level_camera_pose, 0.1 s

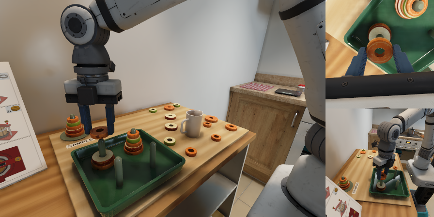R -150 185 343, 1 100 0, 100 -1 -2, 45. Base. Camera 306, 1 34 94, 100 -4 0
R463546336501600500600499498045 B500500500

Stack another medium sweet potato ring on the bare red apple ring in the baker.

R463547336501600499600499498043
